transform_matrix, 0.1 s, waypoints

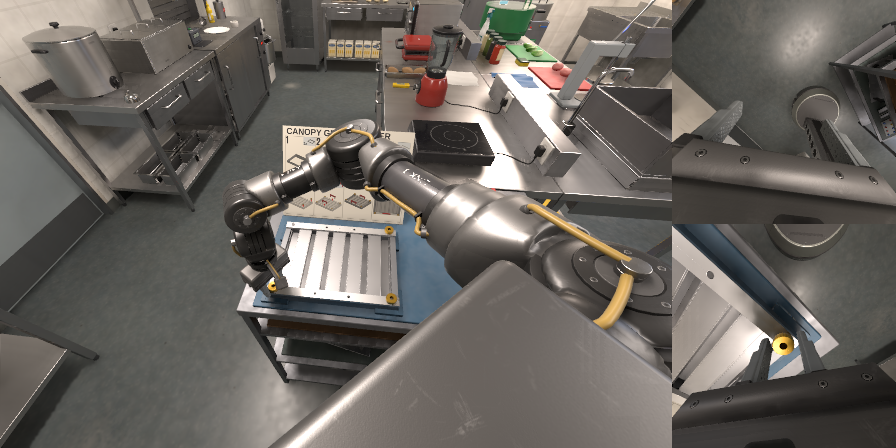R 497 -108 64, 0 0 -100, -28 96 0, 36. L 418 475 325, 0 0 -100, 0 -100 0, 110. Base. Head -35 48. Camera 115 -45 699, 55 -38 -74, -57 -82 0
right matrix: -0.959 -0.282 -0.005 0.497 -0.282 0.959 -0.004 -0.108 0.006 -0.002 -1.000 0.064; gripper: 0.036
left matrix: 1.000 -0.004 0.000 0.418 -0.004 -1.000 0.000 0.475 0.000 0.000 -1.000 0.325; gripper: 0.110
base: 0.000 0.000 0.000
head: -0.611 0.837

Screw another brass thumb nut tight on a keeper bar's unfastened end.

right matrix: -0.831 -0.556 -0.004 0.497 -0.556 0.831 -0.005 -0.109 0.006 -0.002 -1.000 0.064; gripper: 0.037
left matrix: 1.000 -0.004 0.001 0.418 -0.004 -1.000 0.000 0.475 0.001 0.000 -1.000 0.325
base: 0.000 0.000 -0.001
head: -0.604 0.838
